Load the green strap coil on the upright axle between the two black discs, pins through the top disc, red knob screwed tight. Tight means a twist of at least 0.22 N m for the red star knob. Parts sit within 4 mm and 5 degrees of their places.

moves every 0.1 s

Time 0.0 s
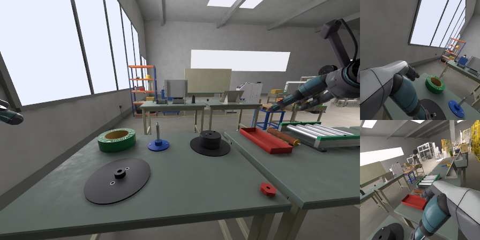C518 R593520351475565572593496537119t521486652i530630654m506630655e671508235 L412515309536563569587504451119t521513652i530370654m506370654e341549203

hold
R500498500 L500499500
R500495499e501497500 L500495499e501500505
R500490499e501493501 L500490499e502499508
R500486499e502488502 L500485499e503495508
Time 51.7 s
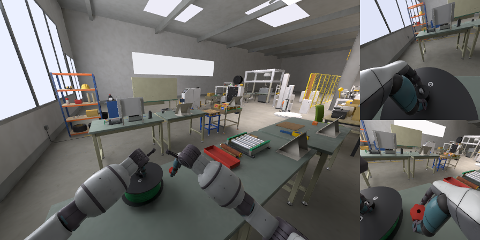C518 R491630402460591509522500598028t522524653i522590654m509556578e595634317 L438644412516595526584501446037t522471653i529411655m506417653e394613284

L500504500e501501499
L500504499e500501499
L500505499
L499505500
L499506500
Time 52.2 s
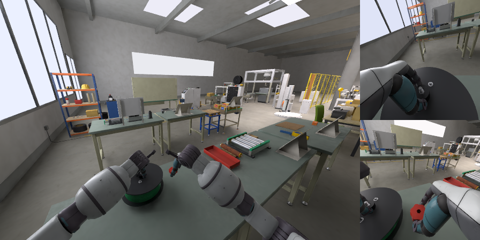C518 R491630403460591509522500598028t522524653i522590654m509556578e595634318 L438646412516595527584501446037t522471653i529411655m506417652e394613284

hold
L500506500
L499500501
hold
R500499501
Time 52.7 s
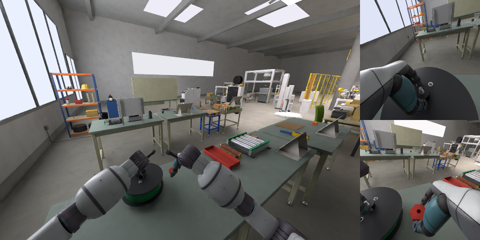C518 R491630402460591508522501598028t522524653i522590654m509556578e595634317 L438646412516595527584501446037t522471653i529411655m506417652e394614284

L500500500
hold
Lt503474493i500523494
L499501500t501484497i500514497m500502500
Lt500497500i500502500m500501500
Rt502527493 Lt500501500i499500500m500499500
Li499499500
L500502500500501500500t500500499i500499500m500498500
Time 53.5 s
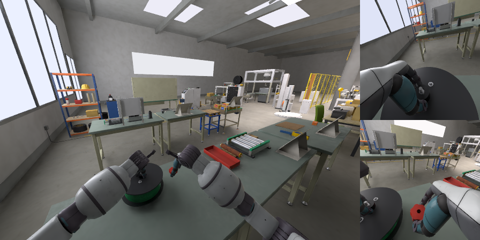C518 R491630403460591509522500598028t522524653i522590654m509556578e595634317 L437646412516595527584501446040t522474653i529410655m506416653e394614283

Lt500500499i500499500m500498500
L500498500t500503500i500496500m500495500
L500492500500499500500t500508500i500492499m500489501
R497500500 L498485499t500511500i500490499m500486501
R490500502 L494479496t500511500i500490499m500486501
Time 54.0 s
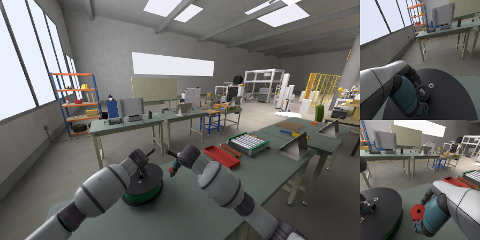C518 R490630403460591509522500598028t522524653i522590654m509556578e595634317 L437642412516595527584501446060t522482653i529400654m506403653e393613284

R479500504 L487476490501501499500t500509500i500492500m500489501
R466500507 L477477484502503498500m500493501e473493483
R454500509 L466483477502504498500e465495473
R448500510 L458490472502505497500e460499463
R446501510 L455495469502506497500e459502456
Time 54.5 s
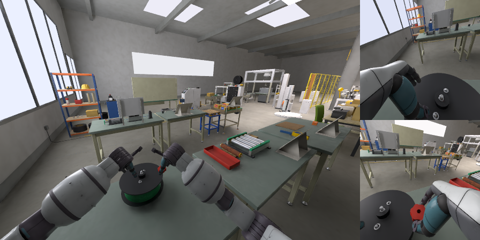C518 R471630407460591508522501598028t522524653i522590654m509556578e578635323 L423634402520594529581501441075t522489653i529394654m506395655e380611273

R446501511 L454497468503506496500e460501452
R446500511 L455495468503506496500e462498450
R447499511 L454496467503506497500e464495449
R450502510 L454497467503505497500e466494449
R457503509 L454497467503505496500e469492448
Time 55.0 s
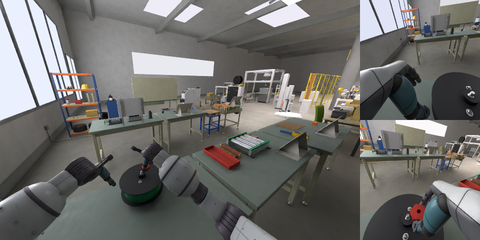C518 R444631412460591508522501598028t522524653i522590654m509556578e554631330 L400632385528591532575500434075t522489653i529394654m506394655e361610248

R468504507 L454496468503506496500e471489448
R482504504 L455496468503506497500e474486448
R493504501 L457497469503505497500e477486451
R499502500 L462495473503505497500e481485457
L468497478502504497500
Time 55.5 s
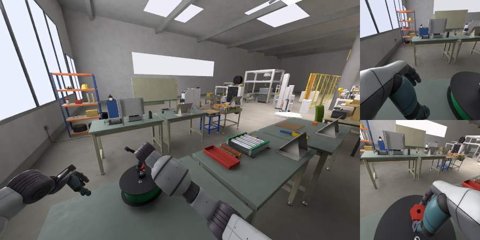C518 R437633414460591508522501598028t522524653i522590654m509556578e546630331 L379630370535588533568500427075t522489653i529394654m506394655e349603224

L477498484501503498500
L486500491
Rt501527494 L494500496
hold
hold
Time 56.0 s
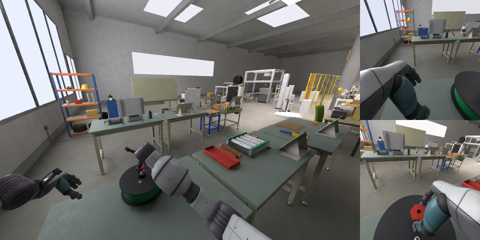C518 R437633414460591509522500598028t521524653i522590654m509556578e546630330 L374629367537587533567500426075t522489653i529394654m506394655e346600216

hold
hold
R500501499
R501503499499500501500
R502505499
R502506500
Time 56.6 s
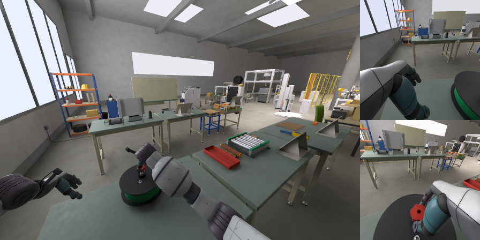C518 R438634413459591508522502598028t521524653i522590654m509556578e547631330 L374630367537587533567500426075t522489653i529394654m506394655e346600216

R500505500
R500505500
R500506500
R500507500
R500506500
